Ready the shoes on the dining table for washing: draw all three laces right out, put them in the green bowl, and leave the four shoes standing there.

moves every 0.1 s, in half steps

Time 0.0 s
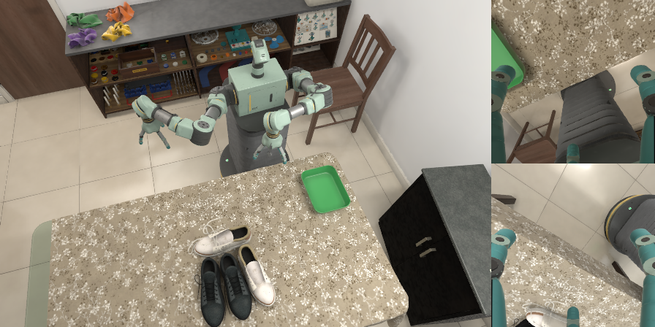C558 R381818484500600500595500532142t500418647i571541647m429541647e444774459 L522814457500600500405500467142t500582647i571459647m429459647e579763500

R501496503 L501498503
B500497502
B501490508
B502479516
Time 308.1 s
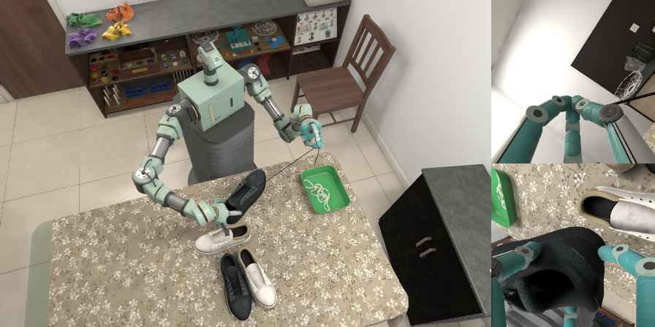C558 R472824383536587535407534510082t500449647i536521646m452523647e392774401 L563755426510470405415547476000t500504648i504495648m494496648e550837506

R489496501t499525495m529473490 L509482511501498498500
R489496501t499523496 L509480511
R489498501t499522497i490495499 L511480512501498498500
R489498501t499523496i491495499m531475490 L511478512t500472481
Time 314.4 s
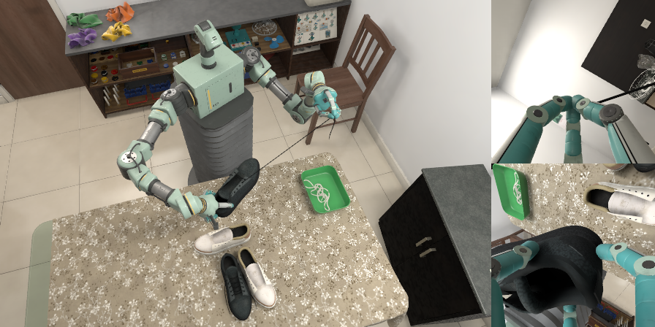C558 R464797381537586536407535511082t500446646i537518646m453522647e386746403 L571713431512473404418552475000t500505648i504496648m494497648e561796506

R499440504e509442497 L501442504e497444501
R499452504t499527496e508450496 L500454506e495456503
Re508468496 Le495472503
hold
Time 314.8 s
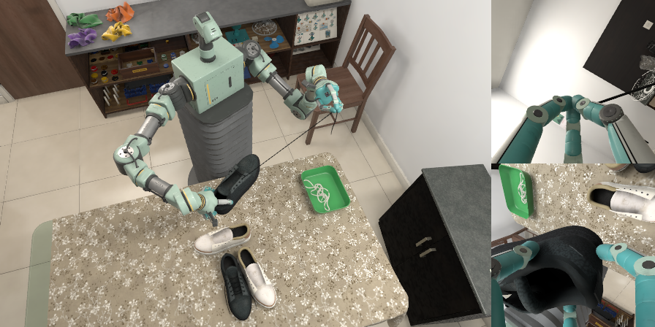C558 R464789380537586536407535511082t500446646i537518646m453522647e386738403 L571706431512473404418552475000t500505648i504496648m494497648e561789506

Rt499526496i491497499m529475490
L501494504
hold
Rt499527495
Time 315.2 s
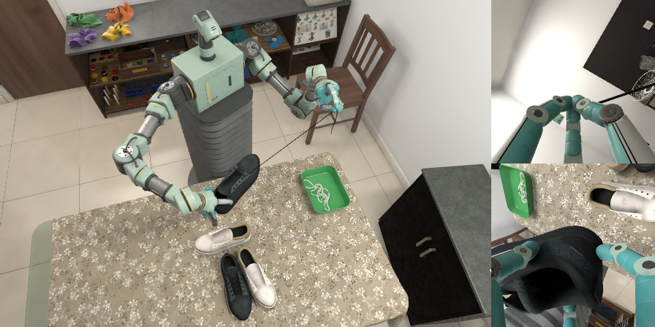C558 R464789380536586536407535511082t500446646i537518646m452522647e386738403 L571706431512473404418552475000t500505648i504496648m494497648e561788507

Rt499527495
Rt499526496
hold
L503494505
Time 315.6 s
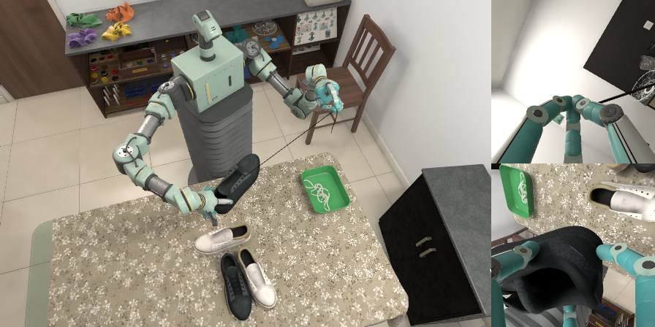C558 R464789381537586536407535511082t500447646i537518646m452522647e386738403 L571706431512473404418552475000t500505648i504496648m494497648e561788507

R494496504500500500500 L506490506500498500500
R492498504500502500500 L511486510
R488500505 L515482511
R486502504t499525496 L518480514498496499500
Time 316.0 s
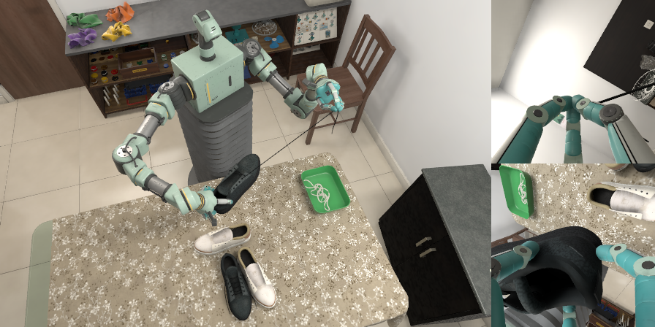C558 R464789381537586535407535511082t500446646i536518646m451521647e385738403 L572705431512473404418552475000t500506648i504496648m494497648e561787507

R484504503500502500500t499524496m531476490 L520478515
R482504503500502500500t499525496 L520478515497494501500
R480506502500504500500t499525496i494497499m534478489 L523476514
R480508502t499526497i495497499 L523476514
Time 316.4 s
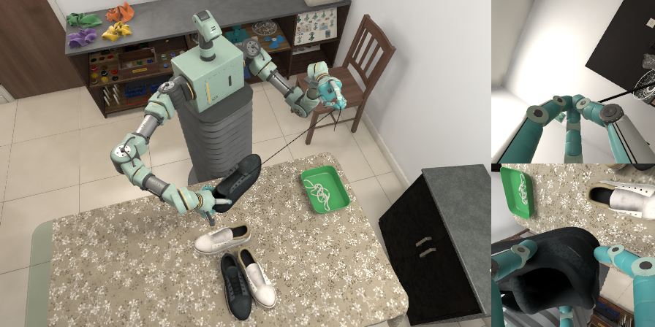C558 R462789381538586535407536513082t500444646i533517646m449517646e383738404 L573703432514473405418551474000t500506648i504496648m494497648e562786507

R479510501498502499500t499527497m536480489 L524474516498496499500
R479510501498502499500t499527497i496498499 L524474516498494499500
R479510501t499528497i497498500 L525472519
R479510500497502501500t499528497i498497500 L526472517498494499500
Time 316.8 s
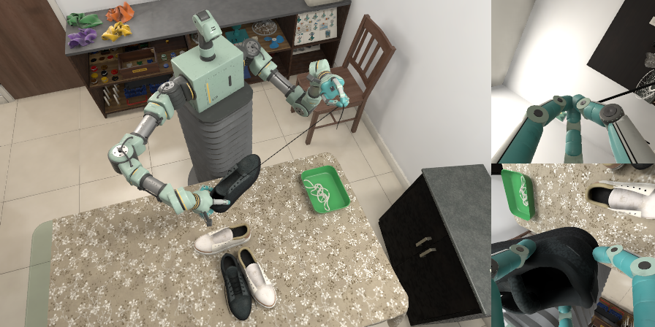C558 R460790381540585535408537515082t500442646i532516646m449515646e381739404 L575700432515473405419551473000t500506648i504496648m494497649e564784507

R479512500t499528497 L524472516498494499500
R477512499499502502500t499528497i498497499 L524472516
R477512501t499528497m536482490 L524472516496494499500
R477512501499502502500t499528497 L524474516
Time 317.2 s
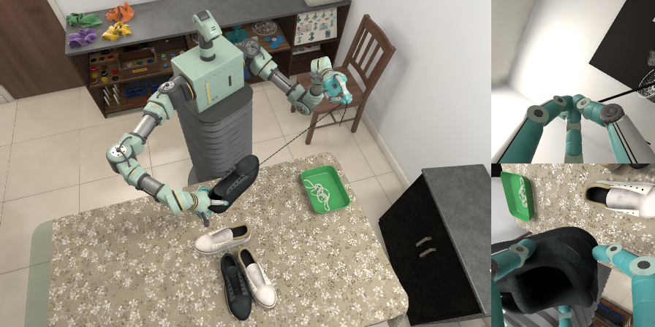C558 R458791381540585534408537516082t500442646i533515646m449515646e379740405 L578698433516472405419551471000t500506648i504497648m494498648e565781507

R477512501t499528497 L524474518496494499500
R477514501497502501500t499528496i498497499m535482490 L524472518498494499500
R477514501498502499500t499528496 L524470518498494499500
R477512501t499528496 L522470518
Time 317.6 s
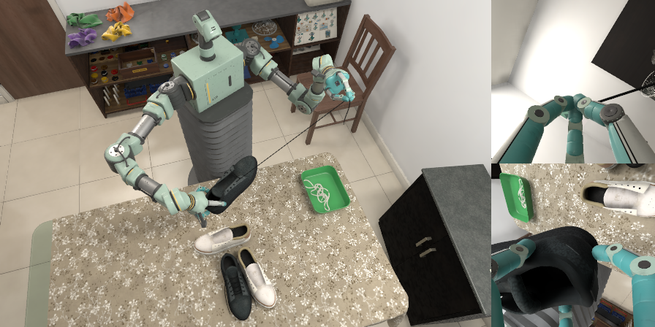C558 R456792381541585533409537518082t500442646i534515646m450515646e377740406 L580695434518472406420551470000t500508649i503498648m493500648e566779507

R477512499t499529496 L522472516t500468479i469518471
R479512500t499529496 L522472516
R480512498t499529496 L522472516500496500500
R480512498t499529497 L522472518
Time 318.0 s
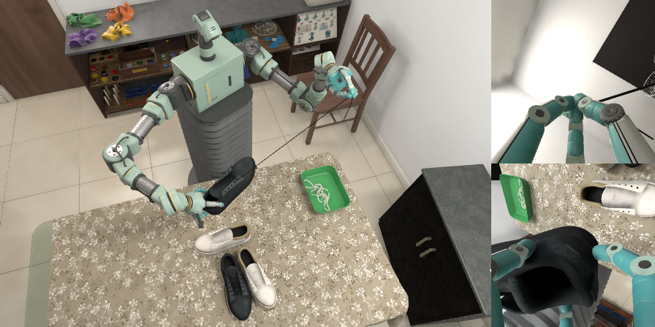C558 R454793380542585533409538518082t500442646i534515646m450516646e375741407 L581692435518472406420551469000t500509650i503499648m493500648e567776507

R478512497t499528497 L522472518
R478510497t499529496i498497499 L520472517501496498500
R478512497t499529496 L520470515m535515471
R478512497500500500500t499528496 L520470515
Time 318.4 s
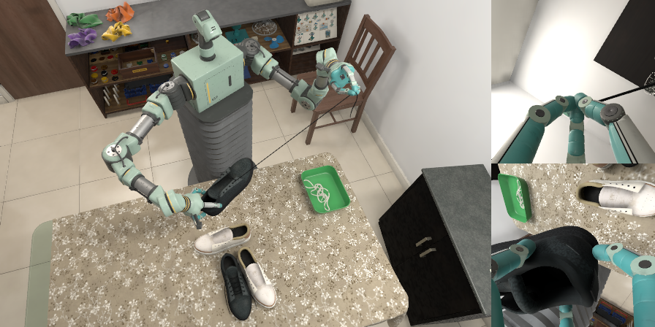C558 R452794380542585533409538518082t500442646i534515646m450516646e374742407 L583690436519472406420551469000t500509650i502500647m492502648e569773508

R479512500t499528497 L518472514
R479512500t499528497m533481490 L520472517
R479512500t499529497i498497500 L518470516501496498500e504476495
R478512497t499529496 L518470516e505476497
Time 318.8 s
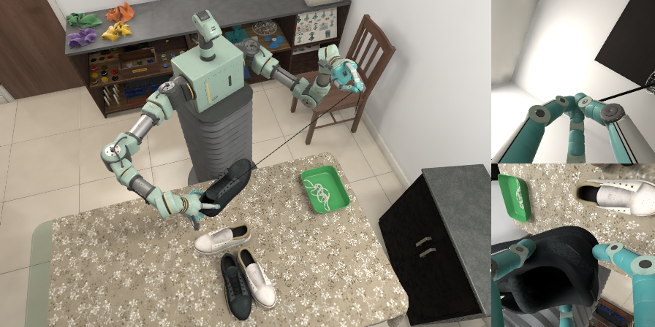C558 R450796379543584533410538519082t500442646i535514646m450516646e372743408 L585686437519473406421552469000t500509650i502500647m492502648e570770508

R478512497t499529496 L518470514e505474497
R478512497t499528497i497496499 L518470514e506476500
R478512497t499528497 L518470516
R477512499t499528497 L518470516501496498500
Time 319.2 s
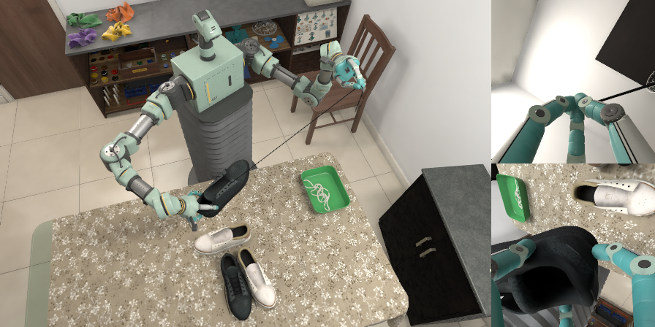C558 R448796379543584533410539519082t500442646i535514646m450516646e371743408 L586684437520473406421553469000t500509650i502500647m492502648e571767508

R477512499498498499500t499528497 L518470516
R477512499t499529496 L516470516
R477512499t499529496 L516470516
R478512497500500500500t499529496 L514470515501498498500
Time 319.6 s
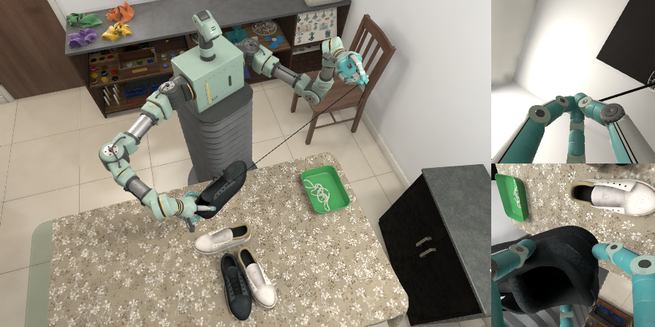C558 R446798378543584533410539519082t500442646i535514646m451516646e370744409 L588680438520474406421553468000t500509650i502500647m492502648e572763508

R478512497t499530496 L515470513
R480512498t499529496 L515470513
R478512497t499529496 L515470513501496498500
R477512499500498500500t499529496 L514468515
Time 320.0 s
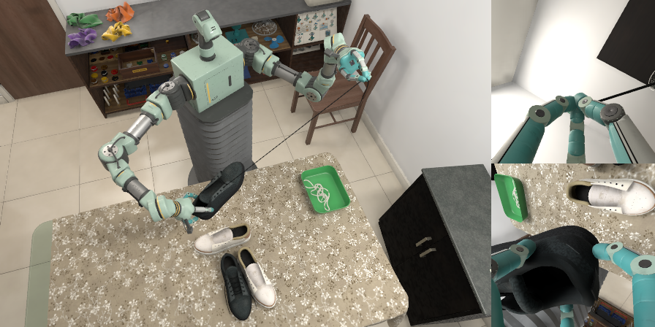C558 R444799378544583533410539519082t500442646i535514646m451517646e369744410 L589677438520474405422554469000t500509650i502500647m492502648e573760509

R475512498t499529496 L514466515501496498500
R475514498t499529496 L514466515
R475512498500500500500t499530496 L512464514501498498500
R477510499t499530496 L511470512
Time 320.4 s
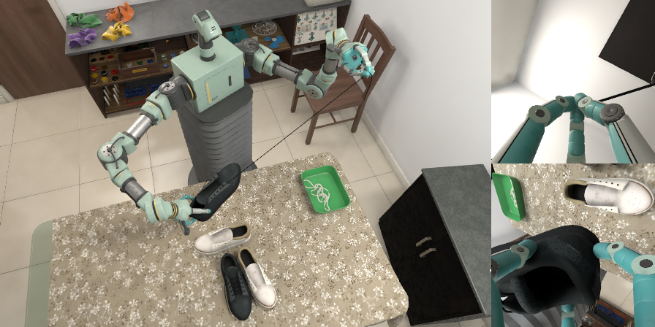C558 R440802377544583534410539519082t500443646i537514646m453519646e368745410 L590672440521475406423555468000t500509650i502499647m492502648e574755509

R484506499501500498500 L509476511
hold
Rt499529496i493497499m530476489
hold
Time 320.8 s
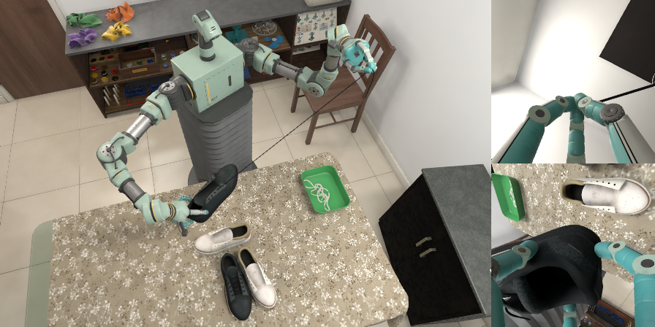C558 R439803376544583534410540520081t500445646i538515646m454521647e367746411 L591670440521475406423555468000t500509650i502499647m492502648e574753510

Rt499529495
Rt499528495 L501498504
hold
hold
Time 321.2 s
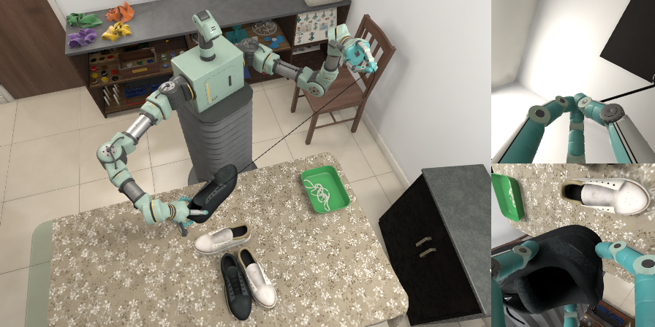C558 R438803376544583534410540519081t500446646i538516646m454522647e367746411 L592670440521475406423555468000t500509650i502499647m492502648e574753510

Rt499527495i491497499
Rt499528495
hold
Rt499527495i491497499m527474490
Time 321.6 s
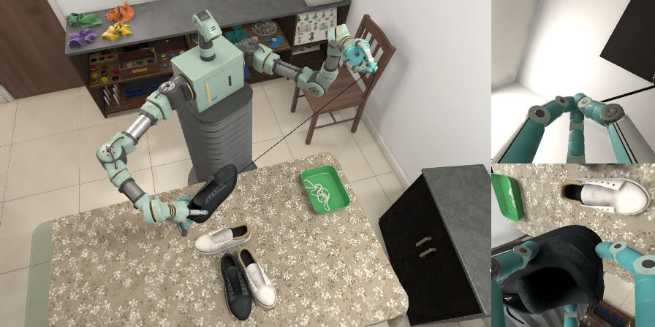C558 R438803376544583534410540519081t500446646i538516646m454523647e367746411 L591670440521475406423555468000t500509650i502499647m492501648e574753510

hold
hold
hold
hold
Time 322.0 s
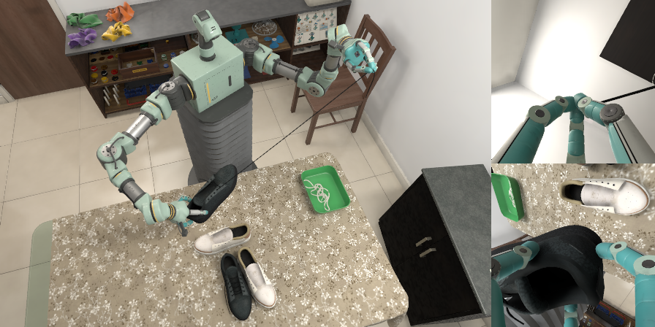C558 R438803376544583534410540519081t500447646i538517646m454523647e367746411 L591670440521475406423555468000t500509650i502499647m492501648e574753510

Rt499527495i490498499
L500496506
R495498503 L502490507
R489502503501500498500 L504482508503498499500
R483506501 L505474510
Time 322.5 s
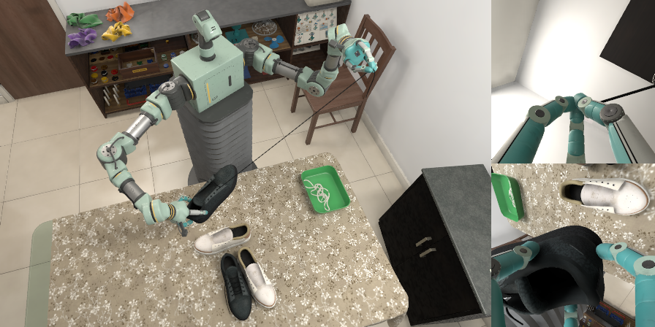C558 R438803376544583534410540519081t500447646i537518646m454523647e367746411 L592669440521475406423555468000t500509650i502499647m492501648e574752510

R479508500t499526496 L505468510
R475510498501500498500t499525496 L506464513501498498500
R473512498t499524497 L508460513501498498500
R473512498501500496500t499525496 L508460513
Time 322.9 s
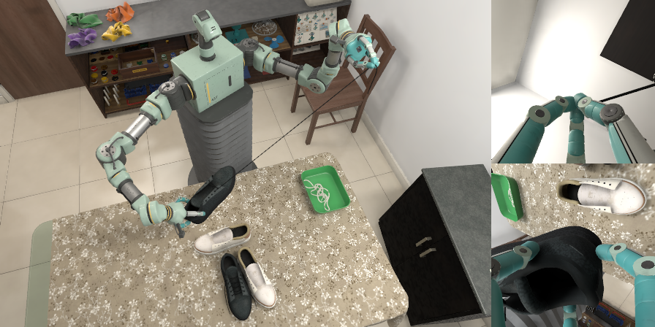C558 R435805376545583534411540519081t500446646i536518646m452522646e365746412 L592665441522476405424556468000t500509650i502499647m492502648e574747510

R473512498t499527496m530475490 L508460513503498499500
R473512498t499528495m530474489 L506460513
R473512498501498496500t499527496m530475490 L505460510503498497500
R473512498t499526496m528475491 L503458509
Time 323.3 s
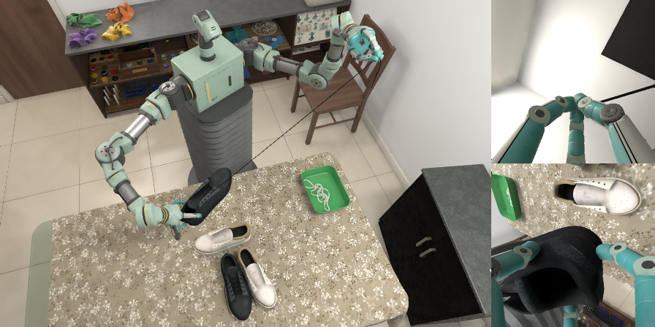C558 R431807375546582534411541519081t500447646i537518646m453522646e364747412 L593659442523477405425557468000t500509650i502499647m492501648e574741511

R472512497501500496500t499527495i491497499 L503456509501498496500
R467512498t499527495m529474490 L503452509
R463512498503502499500 L503448511503498497500
R458514499503504499500 L501442511503498497500e485440495
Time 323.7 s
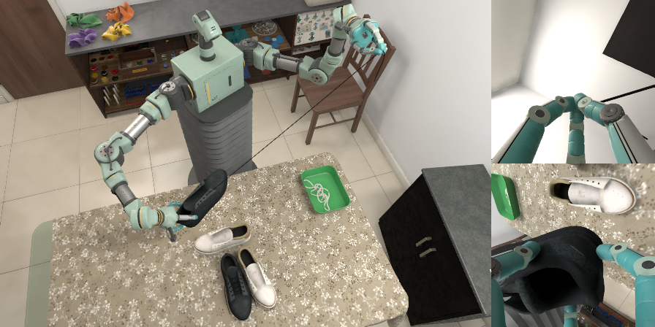C558 R427809374547582534412542519081t500447646i537518646m453523647e362748413 L594654442523478405426559468000t500509650i502499647m492501648e574734511

R453516497504504501500 L500436513503498497500e481432494
R446518499503506503500 L499428510503498497500
R439518499503508503500 L498420512503496497500
R431518499503510505500t499527495i490498499m529473490 L496412511504496495500
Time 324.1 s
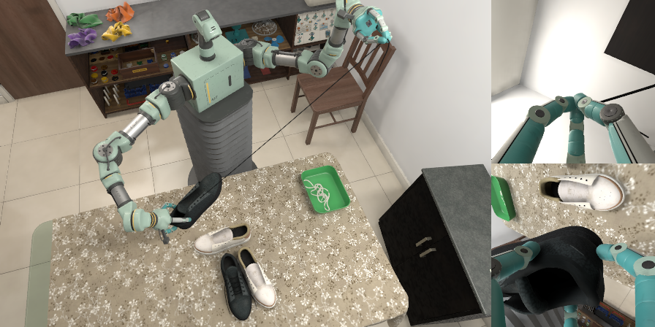C558 R419813373546582534412541523081t500447646i537518646m453523647e360749415 L594643443523480405427561469000t500508650i502499647m492501648e571723511

R424518501504512508500 L492404512506496496500
R416520498503514509500t499527495m528473490 L489396513506496496500
R412520499503514511500 L487388513506496496500
R416520498503512511500 L484390512506496496500
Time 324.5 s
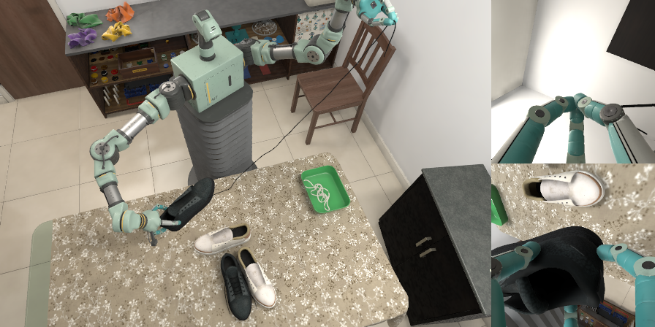C558 R407817372545584531411536529081t500448646i537519646m453523647e356750418 L593628444525482405429564469000t500508650i502499647m492501648e565706513

R422520496501508509500 L482398509504496495500
R436518496 L484414510503496497500
R449514496501502503500t499526496m528474491 L487430508503496497500
R467508498t499526495 L493454508
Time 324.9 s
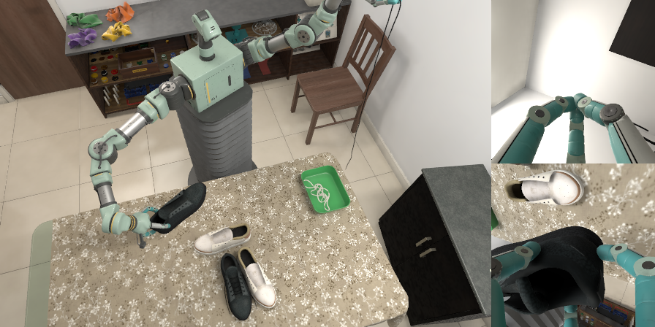C558 R396820371542586530411532532081t500448647i537519646m453523647e355751419 L590615444526484405431566470000t500508650i502499647m492501648e553688518

R481502500 L496474507
R493498502t499526495m529473490
hold
hold
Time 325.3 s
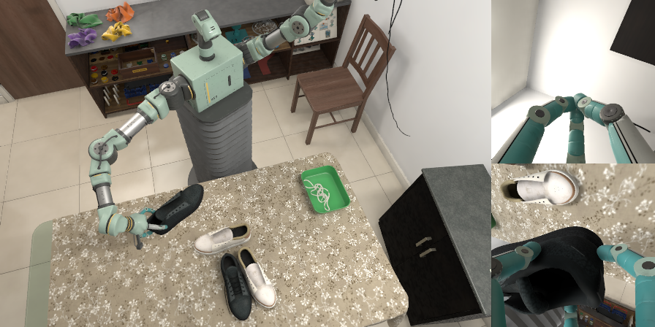C558 R394821370542586530411532532081t500448647i536520646m452523647e355751419 L590611444527484405432566470000t500508650i502499647m492501648e549683521

hold
hold
L498498508
hold
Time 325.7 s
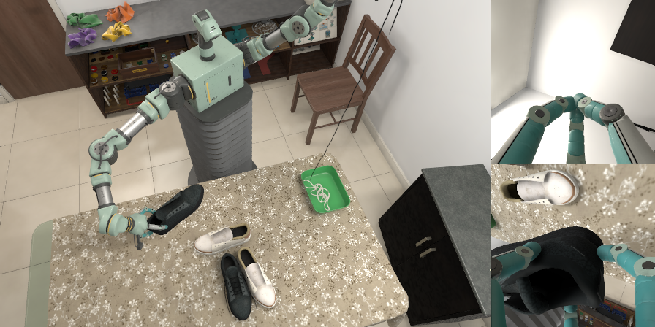C558 R394821370542586530411532532081t500448647i536520646m452523647e355751419 L590611444527484405432566470000t500508650i502499647m492501648e549683521

R504492506
R506492506
hold
hold
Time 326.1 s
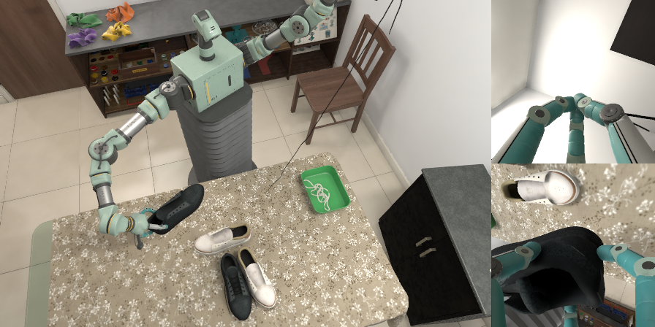C558 R395821370542586530411532532081t500448647i536520646m452523647e355751419 L590611444527484405432566470000t500508650i502499647m492501648e549683521

hold
hold
hold
hold
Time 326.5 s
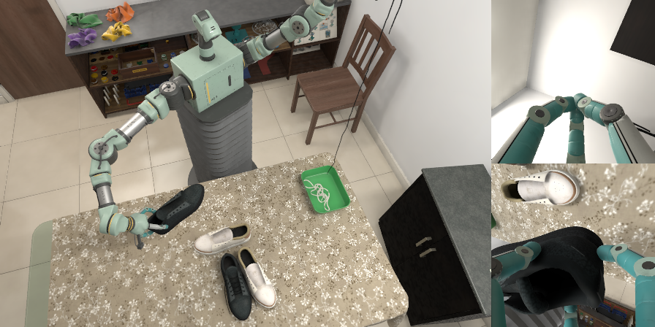C558 R395821370542586530411532532081t500448647i536520646m452523647e355751419 L590611444527484405432566470000t500508650i502499647m492501648e549683521

Rt499526495i490498499
hold
hold
hold
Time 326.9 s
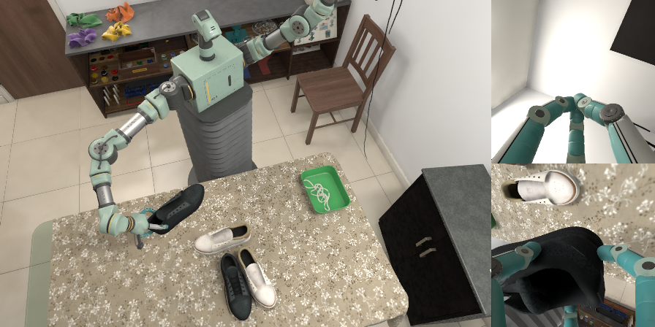C558 R395821370542586530411532532081t500448647i536520646m452523647e355751419 L590611444527484405432566470000t500508650i502499647m492501648e549683521

hold
hold
hold
hold
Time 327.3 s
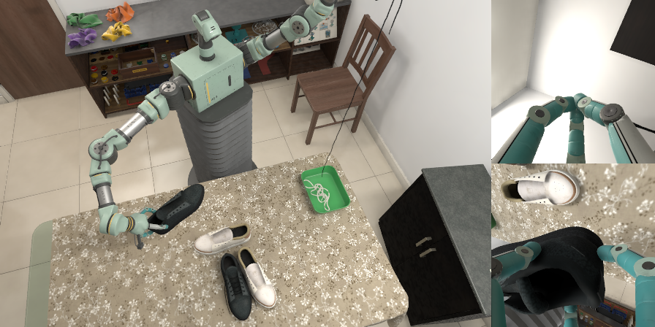C558 R395821370542586530411532532081t500448647i536520646m452523647e355751419 L590611444527484405432566470000t500508650i502499647m492501648e549683521

hold
hold
hold
hold
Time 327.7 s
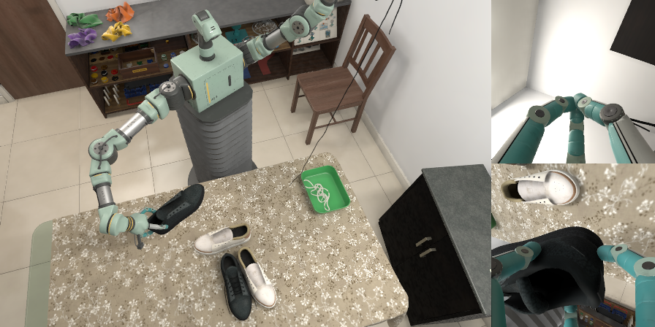C558 R395821370542586530411532532081t500448647i536520646m452523647e355751419 L590611444527484405432566470000t500508650i502499647m492501648e549683521

hold
hold
hold
hold
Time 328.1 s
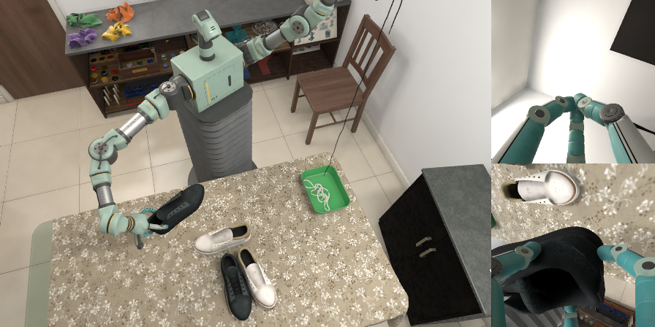C558 R395821370542586530411532532081t500448647i536520646m452523647e355751419 L590611444527484405432566470000t500508650i502499647m492501648e549683521

hold
hold
hold
hold
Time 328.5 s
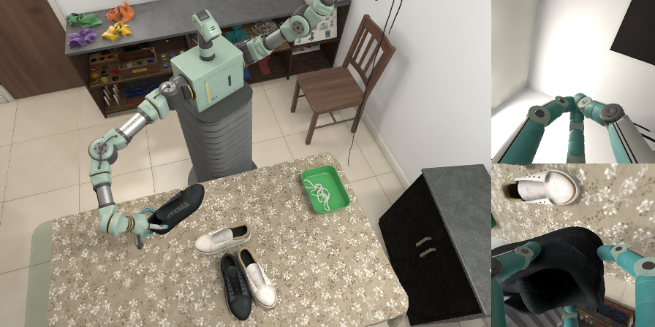C558 R395821370542586530411532532081t500448647i536520646m452523647e355751419 L590611444527484405432566470000t500508650i502499647m492501648e549683521

hold
hold
hold
hold
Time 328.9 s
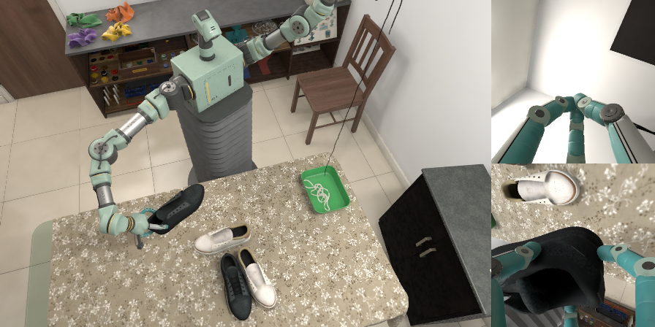C558 R395821370542586530411532532081t500448647i536520646m452523647e355751419 L590611444527484405432566470000t500508650i502499647m492501648e549683521

hold
hold
hold
hold
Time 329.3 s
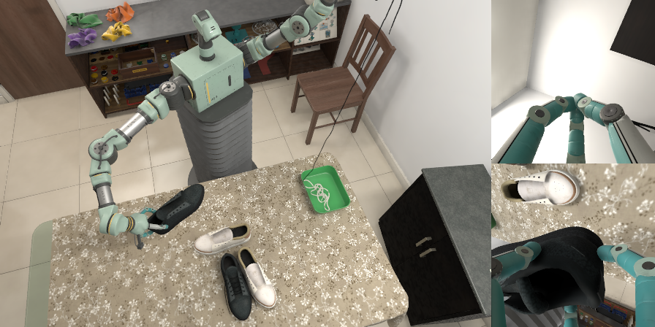C558 R395821370542586530411532532081t500448647i536520646m452523647e355751419 L590611444527484405432566470000t500508650i502499647m492501648e549683521

hold
hold
hold
hold
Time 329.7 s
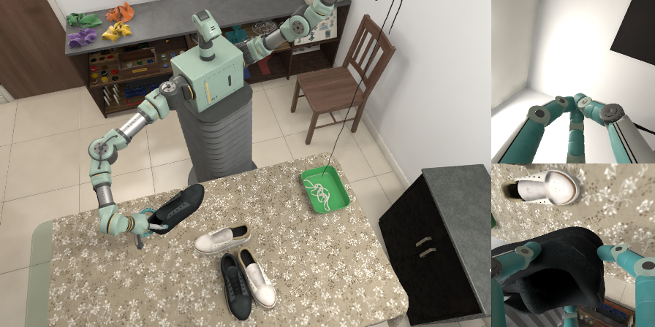C558 R395821370542586530411532532081t500448647i536520646m452523647e355751419 L590611444527484405432566470000t500508650i502499647m492501648e549683521

hold
hold
hold
hold
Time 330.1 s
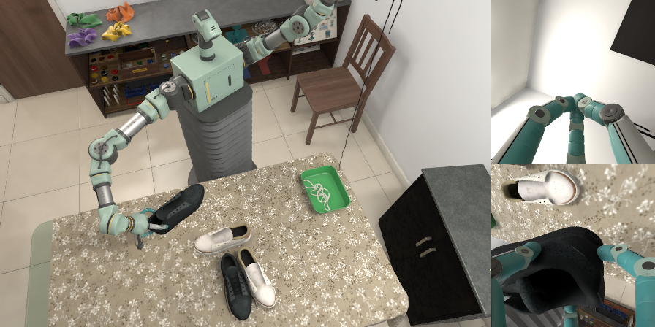C558 R395821370542586530411532532081t500448647i536520646m452523647e355751419 L590611444527484405432566470000t500508650i502499647m492501648e549683521

hold
hold
hold
hold
